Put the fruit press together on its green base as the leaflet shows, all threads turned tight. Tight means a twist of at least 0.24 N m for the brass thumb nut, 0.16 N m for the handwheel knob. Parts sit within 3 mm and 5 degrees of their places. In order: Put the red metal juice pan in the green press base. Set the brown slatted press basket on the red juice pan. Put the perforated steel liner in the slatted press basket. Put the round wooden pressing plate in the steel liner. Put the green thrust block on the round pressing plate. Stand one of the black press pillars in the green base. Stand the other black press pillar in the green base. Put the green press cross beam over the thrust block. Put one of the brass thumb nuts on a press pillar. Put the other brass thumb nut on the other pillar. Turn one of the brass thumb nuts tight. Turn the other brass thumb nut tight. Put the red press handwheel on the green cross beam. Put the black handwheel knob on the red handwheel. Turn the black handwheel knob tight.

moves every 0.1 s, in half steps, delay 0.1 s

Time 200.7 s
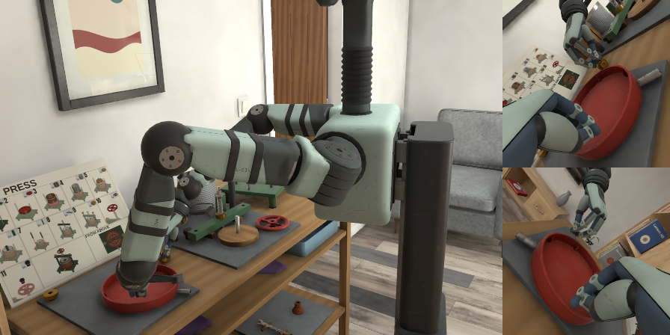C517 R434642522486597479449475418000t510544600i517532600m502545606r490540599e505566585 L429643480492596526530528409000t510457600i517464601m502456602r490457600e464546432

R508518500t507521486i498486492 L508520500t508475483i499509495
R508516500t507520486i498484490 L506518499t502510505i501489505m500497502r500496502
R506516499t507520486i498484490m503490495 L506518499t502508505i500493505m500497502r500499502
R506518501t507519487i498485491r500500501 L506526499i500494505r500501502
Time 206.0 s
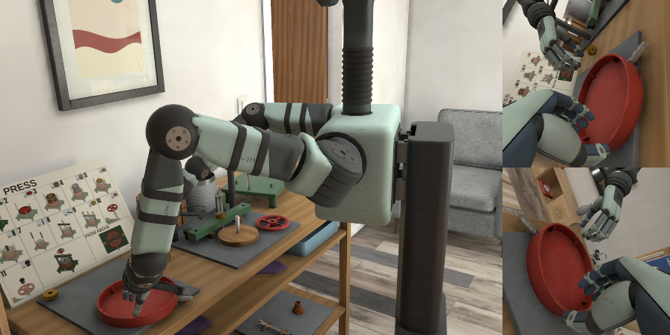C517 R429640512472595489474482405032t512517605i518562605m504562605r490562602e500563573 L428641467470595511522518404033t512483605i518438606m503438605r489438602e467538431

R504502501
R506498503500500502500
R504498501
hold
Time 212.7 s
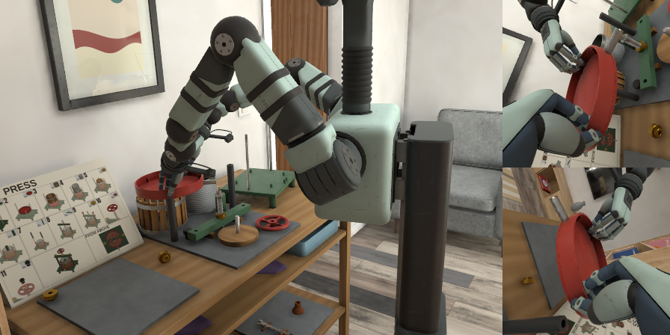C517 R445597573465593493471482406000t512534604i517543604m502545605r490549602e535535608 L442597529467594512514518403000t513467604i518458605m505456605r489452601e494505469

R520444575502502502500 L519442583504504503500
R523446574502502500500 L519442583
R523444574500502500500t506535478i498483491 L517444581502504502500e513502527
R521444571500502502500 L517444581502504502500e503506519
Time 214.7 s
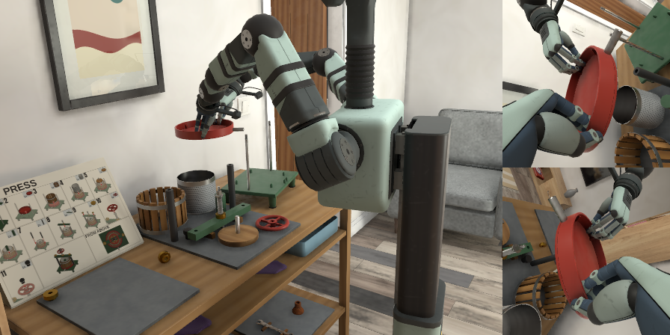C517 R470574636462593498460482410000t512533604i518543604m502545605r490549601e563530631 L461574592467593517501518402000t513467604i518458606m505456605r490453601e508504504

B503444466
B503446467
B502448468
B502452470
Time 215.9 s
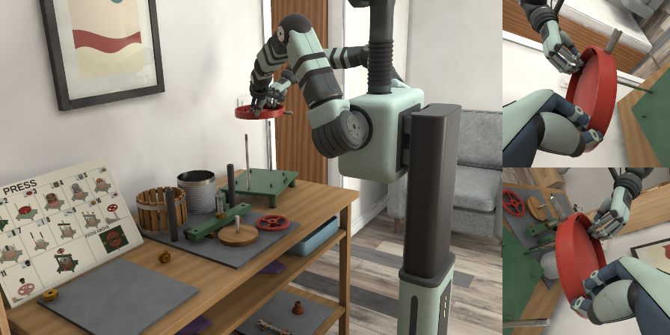C517 R517574696463593505443481420000t512534604i518543604m503545605r490549601e607530673 L500574654470593523482518403000t513467604i518458606m505456605r490453601e527504558

hold
hold
hold
hold
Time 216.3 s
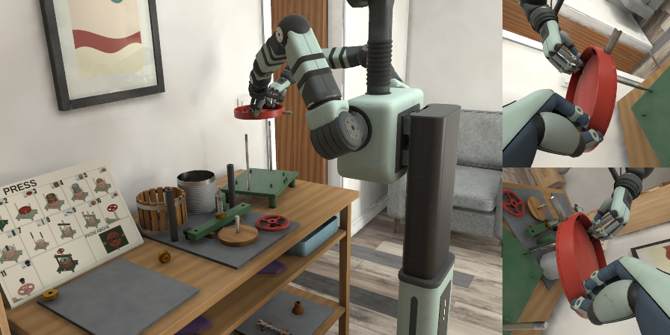C517 R517574695463593505443482420000t512534604i517543604m504545605r490549601e607530673 L500574654470593523482518403000t513467604i518458606m505456605r490453601e528504558

hold
R496528487 L499528494
R496564487 L501562496
R498588491 L500584498
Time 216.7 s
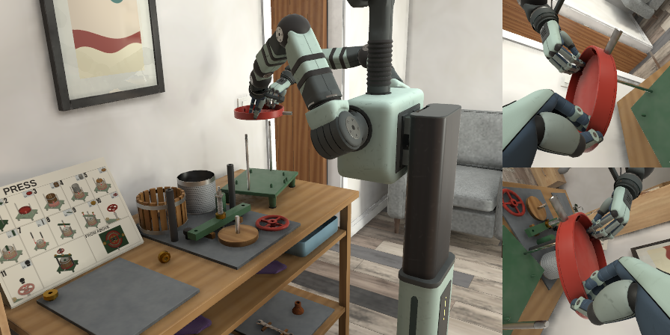C517 R517576695463593506443482420000t512534604i517543604m504545605r490549601e607531673 L499576653470593523482519403000t513467604i518458606m505456605r490453601e527505559

R498590491i499485492 L498586500
R496594487 L499592496e459544533
R497590485 L501588494e450550529
R497590485 L500588492502500500500e457554533
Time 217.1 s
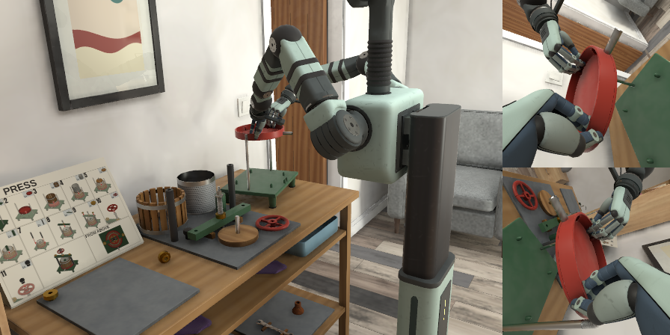C517 R516596695463593505443481420000t512534604i518543604m504545605r490549601e606538676 L499596653470593523482518403000t513467604i518458606m505456605r490453601e522512565

R499592485 L500588492e463558536
R498592487 L501588496e454566528
R498592489 L501590496e452572526
R496586489 L499584496
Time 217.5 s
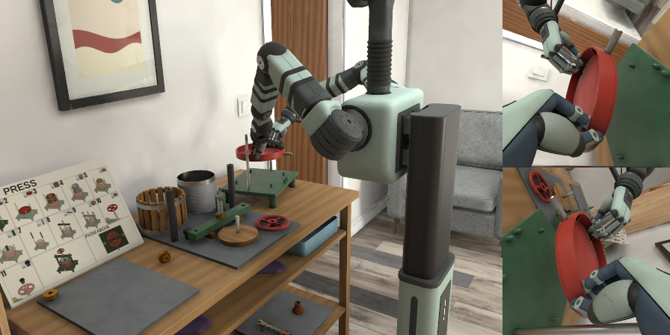C517 R516616693463593505443481420000t513534604i518543604m504545605r490549601e603547679 L498615652470593523482518403000t513467604i518458606m505456605r490453601e513523571

R498574487 L499572496
R500542490 L501540496
R500512490
hold
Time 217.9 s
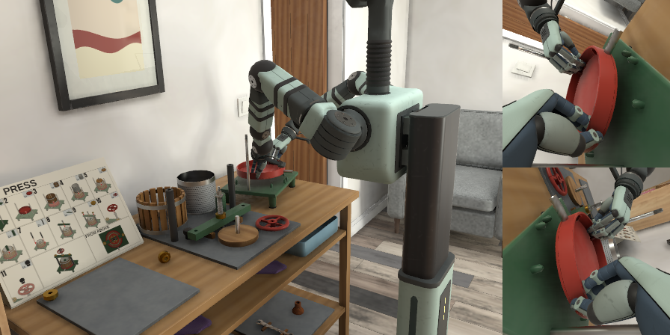C517 R515631693463593505443481420000t513534604i518543604m504545605r490549601e599555680 L498630652471593523482518403000t513467604i518458606m505456605r490453601e508534575

L500496498
R497500493 L498500498
R495518493500500502500 L496518497502500502500
R494534491502502502500 L496534497
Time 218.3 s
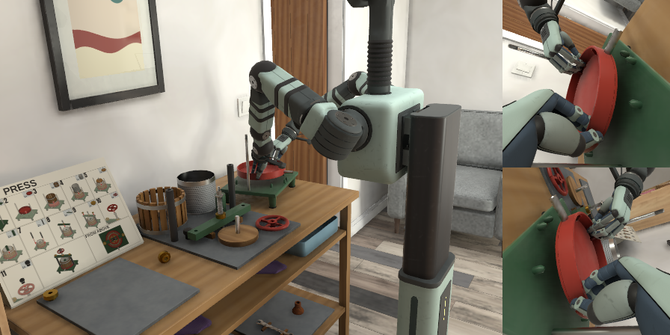C517 R515631693462593505443481420000t513534604i518543604m504545605r490549601e599556680 L498631651470593523482518403000t513467604i518458606m505456605r490453601e508534576

R496538491 L498536498e482540507
R498528491500500502500 L498526498504500501500e479536502
R500514490 L499512496e487524502
L500502498e494512501
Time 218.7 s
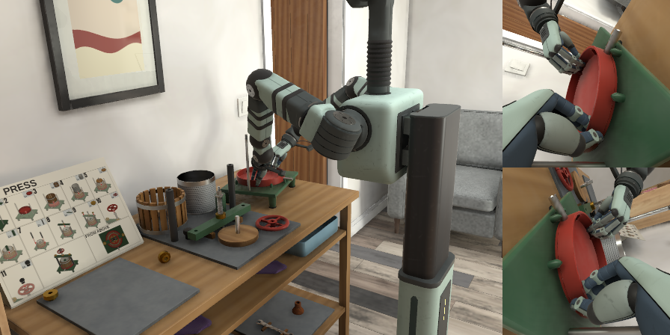C517 R515639693461592505443481420000t513534604i518543604m504545605r490549602e597560680 L497638651470592523482518403000t513467604i518458606m505456605r490453601e506540577

Lt506464477i497520489m499511493r500501500
hold
R497502493t505528485i498489495m500489494r500497499 L500500500t504471485i498515493m499509495
Rt502510496i499496498m500496498r500499500 Lt501489496i499505498m499503498r500501500
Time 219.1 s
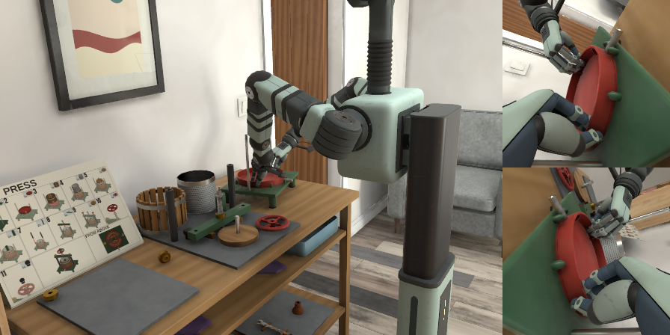C517 R515639692461592505443480420000t513534604i518543604m504545605r490549602e598561680 L497638651469592524481519404000t513467604i518458605m506456605r490452601e505541577

Rt500499500i501500500m501500500r500501500 Lt500501500i499500500m499500500r500500499
Ri502501500m502501500 Li500499500m500499500r500499500
Rt501500500i501501500r500502500
Ri500502500m500501500r500502500 Lt500499499i500499500m501498500r500498500
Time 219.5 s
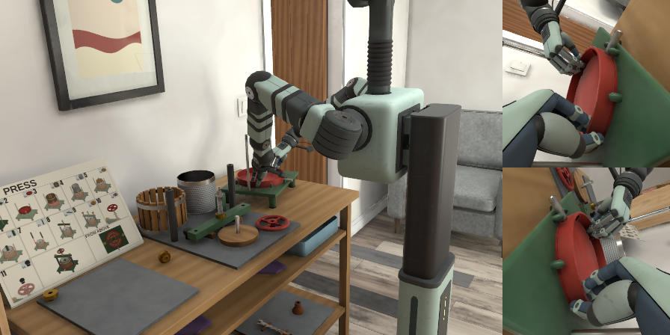C517 R514639692461592505443480420002t512530604i518544604m504546606r490550602e597561680 L498638652470592524481519404002t513470605i518457606m505455605r490452601e505541577

Rt501499499i500504500m500503500r500503500 Lt501501499i500497500m501497500r500496500
Rt501495500i500509501m500507500r500507500 Lt501505499i500492500m500493500r500492500
Rt501491500i500515501m500510500r500510500 L499500496t500509500i500487500m499490500r500490501
Rt501487500i500519501m500512500r500511501 Lt500512500i500487500m498488500r500489501
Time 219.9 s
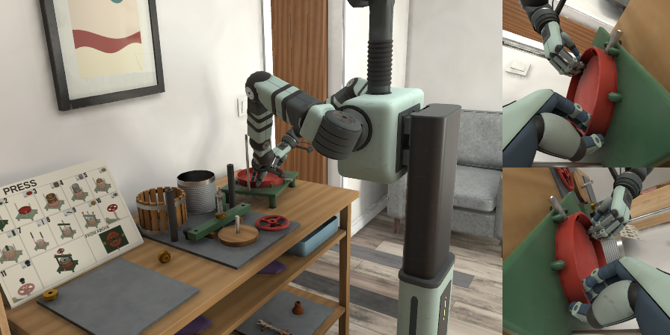C517 R514639692461592505443480420007t512528604i518547604m504549605r490554602e597561680 L498638652469592524481519404007t513472604i518454606m506452605r490448601e505541577

Ri500517500m500509500r500509500 Li500489500m499490501r500489501
Rt501490501i500505500r500504500 Lt500504500m499494500
Rt501492501i500498500 Lt500502501r499497500
Rr500498500 Lr499501500
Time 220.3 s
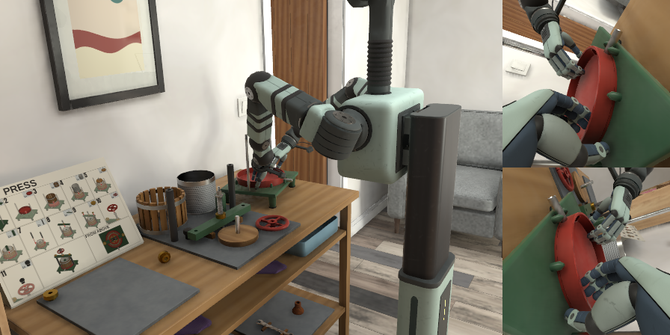C517 R514639692461592505443480420032t512519604i518566605m504561605r490565602e597561680 L497639651469592524481519404031t513483604i518439606m504439605r490435602e505541577

Rr500497500 Lr500502500
Lr500503500
Rt502495501i500499500 Lr500503500
hold
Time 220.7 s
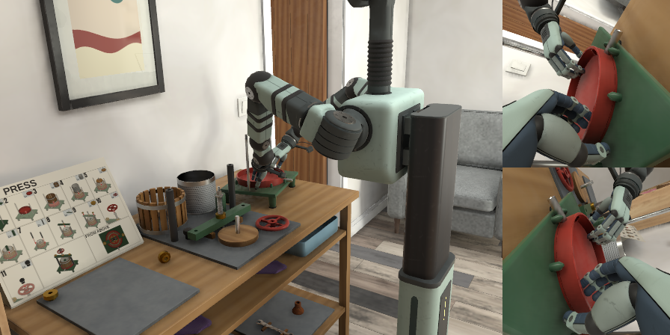C517 R514639691461592505443480420032t512517604i518562605m504561605r490562602e597561680 L498638651469592524481519404032t513483605i518438606m504439605r489437602e505541577

Lt500502500
R502498498t502493501i500502501m500502500r500502500 L500496498
R502470488 L500470498
R499442473502502500500t502494500i500501500m500502500 L503440496t500502500i500499500m500498500r500499500
R497430440504506503500t500501500e533446498 L513418486i500498500r500498500
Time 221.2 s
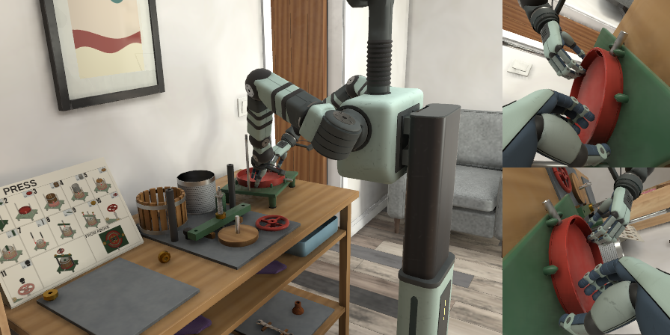C517 R514635690461592505443480420040t514511605i518564606m504563605r490564602e598559680 L497634652469592524481519404033t513484605i518438606m504439605r489438602e505539576

R497436410503510505500t499504500 L527412475
R495442395503510505500 L541416465
R495446397504510503500 L550430461
R493446399504510503500 L548444464
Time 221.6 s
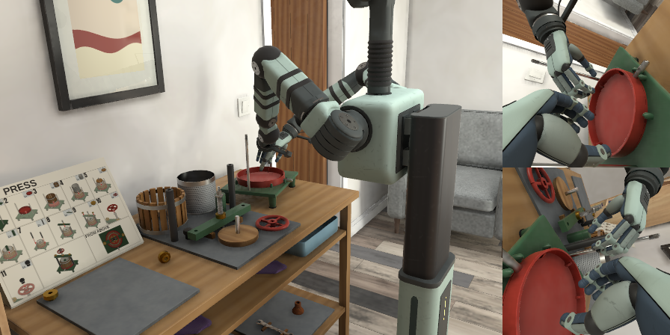C517 R513622672459591510438481424037t513514605i518563605m504564605r490564602e606547679 L504617646469592524481519404036t513485605i518437606m504437605r489436602e510524570

R492448401503510505500t500501499 L540456469
R492452411503508505500 L522474480
R493456417501504504500 Lm500495501
R493464431501500504500i499505500 L509500508m501490502
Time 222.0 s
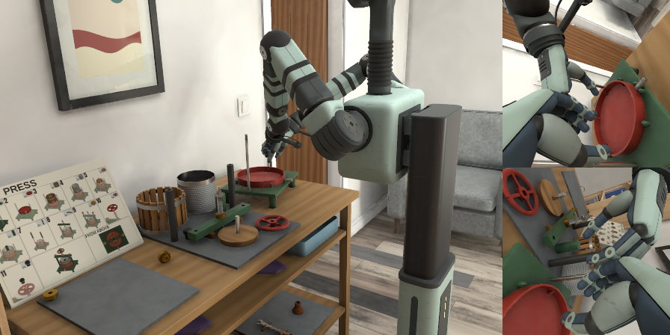C517 R513614657459590517431482430031t513515604i518558605m503560605r490564602e608539677 L510609639468592525482520404030t513485605i518440606m503446603r489438602e516513563

R500500500500500500500t500502500i500507500m501504500r500498500 L500500498500500500500i500494500m500485502r501496500
Ri500509500m501505500 Li500492500m501482502r501494500
Ri500507500 Li500494500m501483501
Rm500501500 L504502503i500499500m502490501r500499500
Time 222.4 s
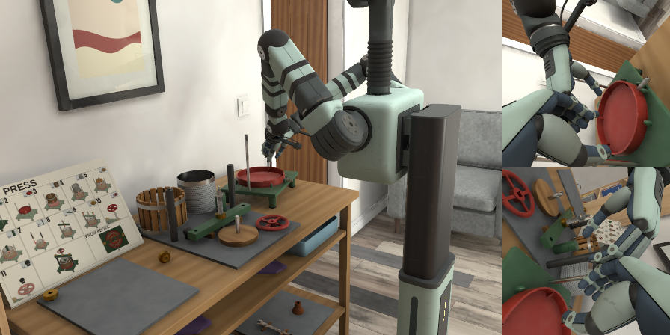C517 R513614657459590516430480431032t513516604i517561605m504563605r490563602e609539677 L510609638468591527483523404036t513485605i518436605m503439604r490435602e515513562

Rm500499500 Li500501500m502489501r500501500
R496492479t499498500i500507500m500501500r500502500
R494494454504500503500i501508500m500502500
R492492425506502503500
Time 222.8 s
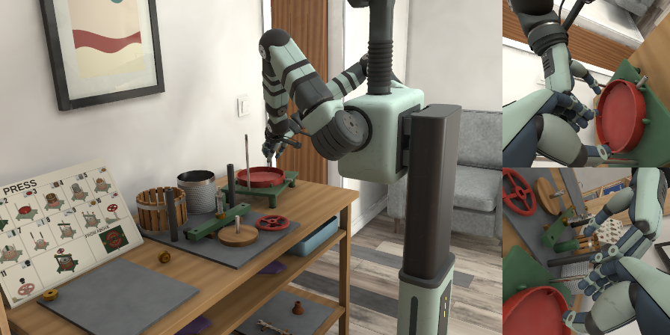C517 R513614656459590517429481432032t513517604i517561605m503562605r490563602e608539677 L510609638468591526483521404036t513485605i518436605m503438605r490435602e516513562

R492488395505502505500t500499500i501508500 Lm502486502
R501498496500500500500t500500501i500507501r500499500 L501498496500500500500m502482502
R502496511m501505501 L501498506i500488501m502477502
R502498513507498497500t500501500 Li500487500m502475501
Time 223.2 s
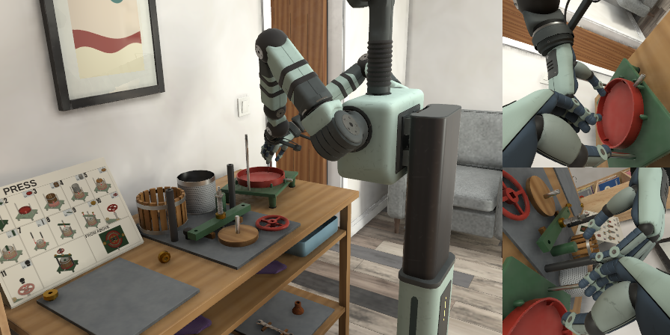C517 R512615651459590516427478436035t512515605i517564606m503562605r490564602e607539677 L509609634468590528483524404028t513485605i518444605m504445605r490436602e514512559

R501498506 Li500492500m502480500
Ri501502500m501500500 Li500499500
Rt500499500m500501500r500501500 L500500498i500501500m501491499
R496474489i501502499 L477496494500502502500i500502500m501492500
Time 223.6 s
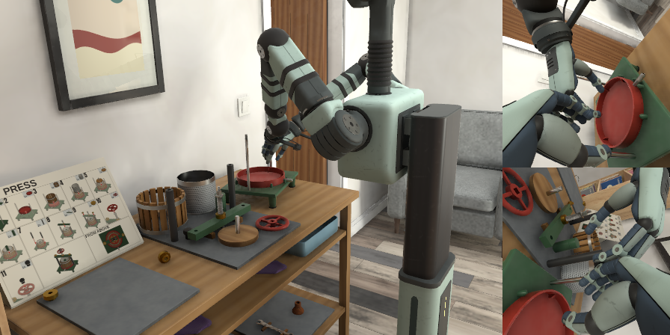C517 R513616654460590518426480436036t512516605i518566606m503564606r490563602e607539677 L509609635468591526483522404041t513485605i518434605m504430606r490436602e514512560

R498446491i500502499 L443490489499504504500m500494500
R498434491i500501499m501501499 L414488482499506506500i500501500m500496500
R500436492i499498500 L399486477499506506500m499500500
R498458498i499497500 L397486474499506506500m499507500
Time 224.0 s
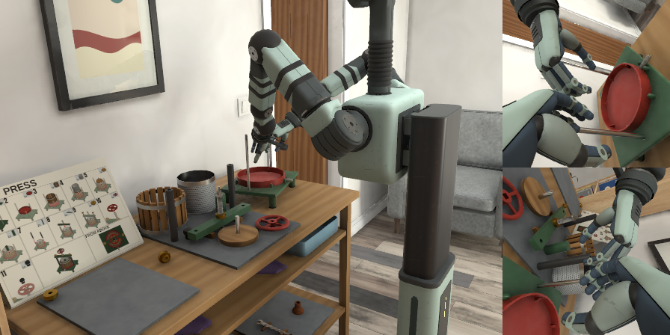C517 R512605653460589519426481435038t512515605i518567605m503564605r490564602e609534675 L496607633466590527479521405042t513486605i518436605m505425605r490436602e509513555

R500482498i499497500 L399484475501506506500m499510500
R502496500i500498500m500499501 L409484477501506504500m499508500
L421488479501506504500
L450492486m500502500
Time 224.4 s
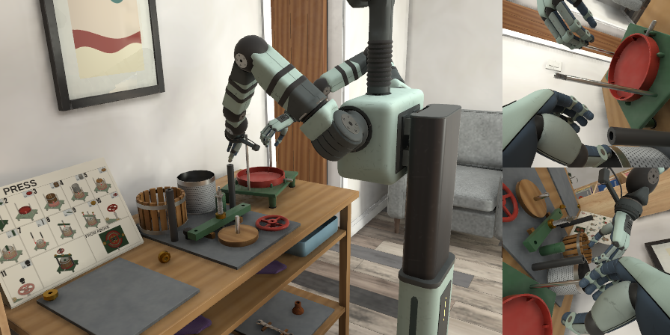C517 R512602653460589519426481435036t512515605i517564605m504564605r490564602e611531673 L475604628464589529474521406038t513486605i518436605m503435605r490436602e500516546

hold
L500498498
hold
L502498498
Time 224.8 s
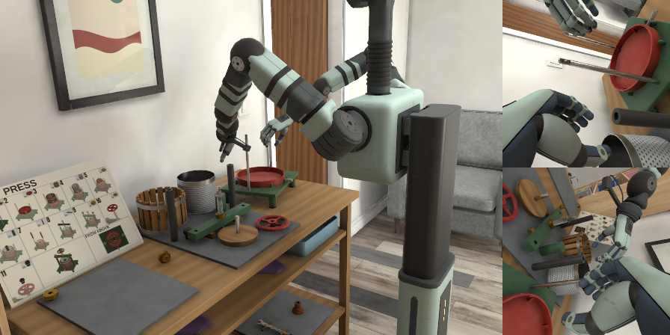C517 R512602653460589520426481435036t512515605i518564605m504563606r490564602e611531673 L471603627464588530473521406037t513486605i518436605m503436605r490436602e497517544

hold
R499498496
R497498493 L499498496
hold
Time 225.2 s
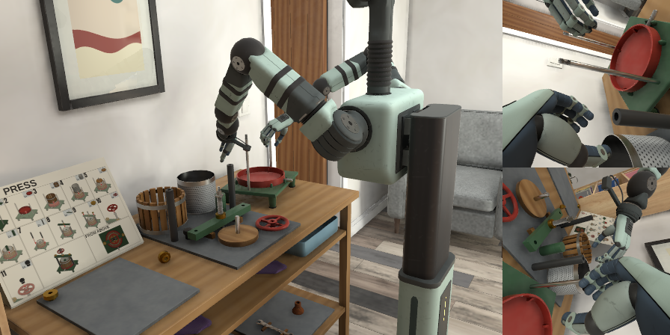C517 R512602653460589519426481435036t512515605i518564605m504563606r490564602e611531673 L471603627464588530473521406037t513486605i518436605m503436605r490436602e497517544

hold
hold
B500502500
B499510500
B499524501
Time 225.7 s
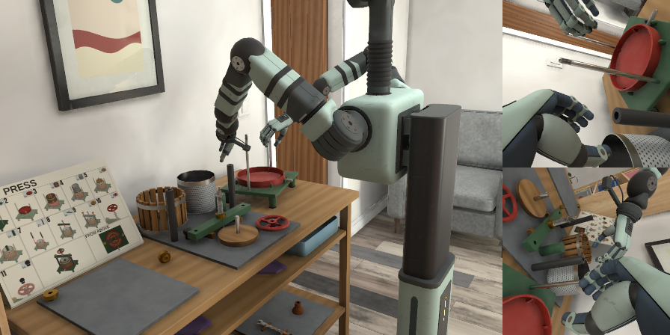C517 R512602653460589519426481435036t512515605i518564605m504563606r490564602e610531673 L471603627464588530473521406037t513486605i518436605m503436605r490436602e497517543

B498539501
B498549502
B497554502
B497553502
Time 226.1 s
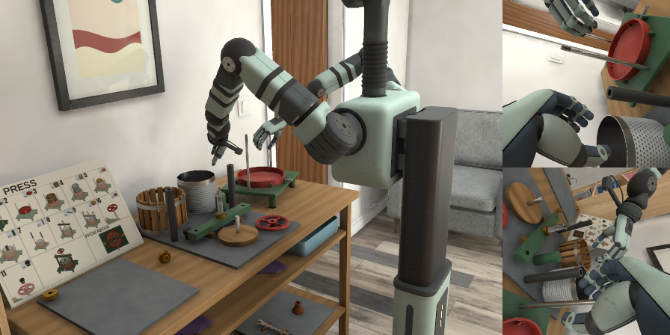C517 R504602640460589519427481435036t512515605i518564605m504563606r490564602e601531660 L463603615464588530473521406037t513486605i518436605m503436605r490436602e489517530

B498547501
B498538501
L510498510 B499525500
hold
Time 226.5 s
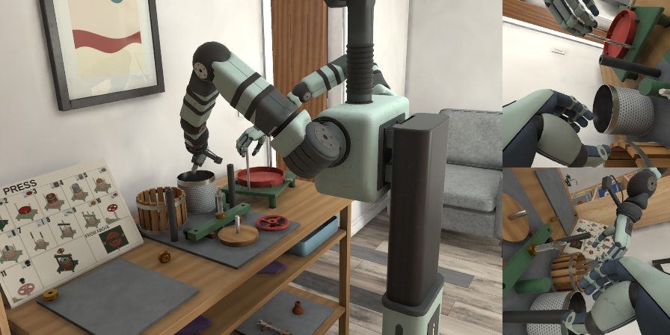C517 R491601621460590520427482434036t512515605i518564605m504563606r490564602e590531644 L450603595464588530474521406037t513486605i518436605m503436605r490436602e478517513

hold
hold
hold
hold
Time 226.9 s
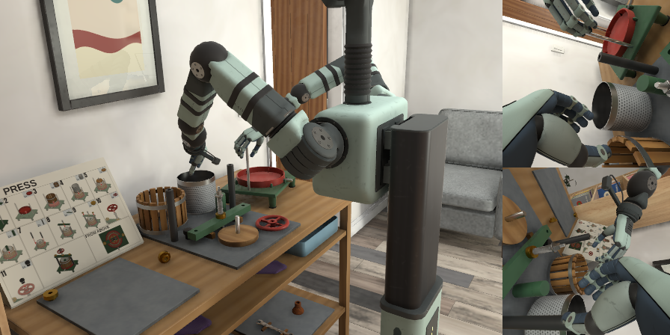C517 R490602621460589519427481435036t512515605i518564605m504563606r490564602e589531642 L449603595464588530474521406037t513486605i518436605m503436605r490436602e476517511

hold
hold
hold
hold
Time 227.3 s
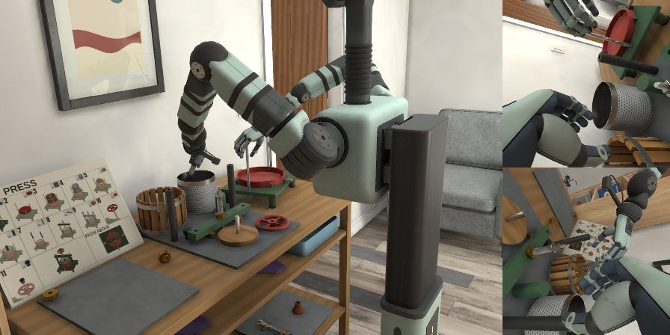C517 R490601620460589519427481434036t512515605i518564605m504563606r490564602e588531642 L449603594464588530474521406037t513486605i518436605m503436605r490436602e476517511

hold
R472506497502502502500 L469510490502502502500
R439516490 L434524481501504504500
R415524488504504503500 L409534475501506504500
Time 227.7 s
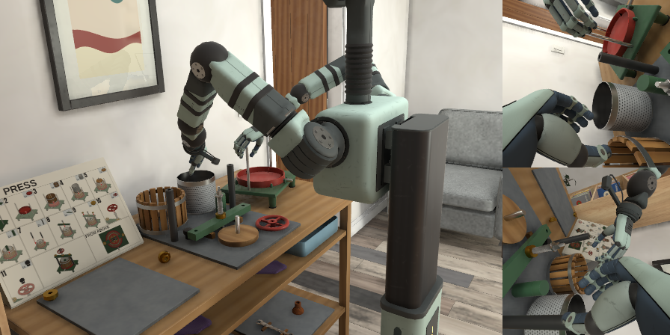C517 R488602621459589520427481435036t512515605i518564605m504563606r490564602e586531642 L447603594463588530473521406037t513486605i518436605m504436605r490436602e475518511

R405524488504504503500 L401538475501506504500
R406524490503504505500 L401536475503506505500
R412522491503504505500 L409532477503506507500
R412522491503504505500 L419530478501506506500
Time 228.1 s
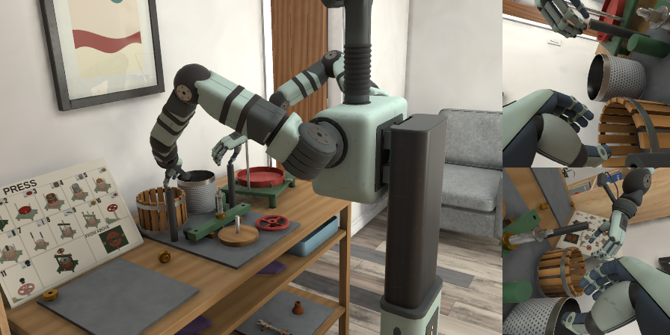C517 R468607619458588522426481436036t512515605i518564605m504563606r490564602e566534638 L426611590462586533468521408037t513486605i518436605m504436605r490436602e466530509

R412522491503504505500 L434524481501506504500
R410524491503504505500 L461514489
R410524491505504505500 L487504495502500502500
R422522491503504505500
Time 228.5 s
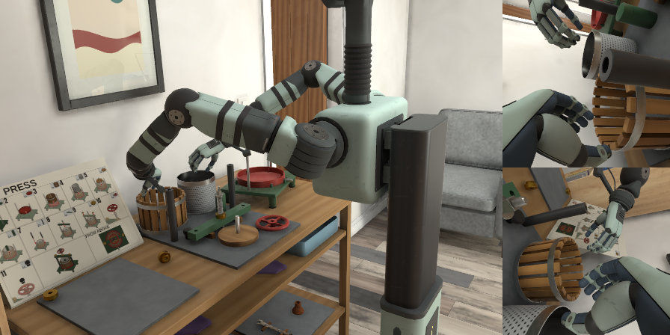C517 R448613617457586525424480438036t512515605i518564605m504563606r490564602e548541631 L412616586461585535464521409037t513486605i518436605m504436605r490436602e460542508

R438516494503504505500
R468508498
R490502498
hold
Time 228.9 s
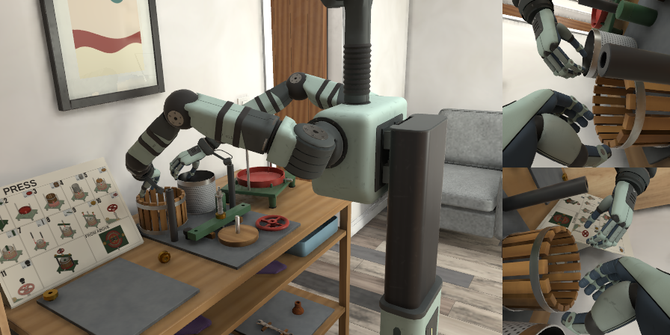C517 R434616616455585528423480439036t512515605i518564605m504563606r490564602e538548624 L411616586460585535464521409037t513486605i518436605m504436605r490436602e460542508

hold
hold
hold
R506498503e501512506 L504498501
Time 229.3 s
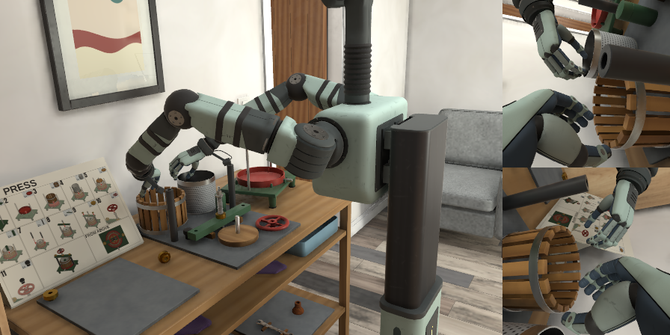C517 R434617615455585528423479439036t512515605i518564605m504563606r490564602e537548624 L411616586460585535464521409037t513486605i518436605m504436605r490436602e460542508

R507498505 L506498501
hold
hold
hold
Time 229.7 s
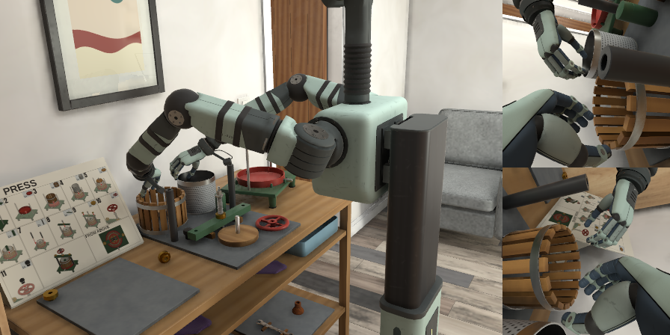C517 R434617616455585528423479439036t512515605i518564605m504563606r490564602e538549625 L411616587460585535464521409037t513486605i518436605m504436605r490436602e460542508

R497520493 L500520498
R492540490 L498540498
R491550492 L498548500
R496544497 L500542500
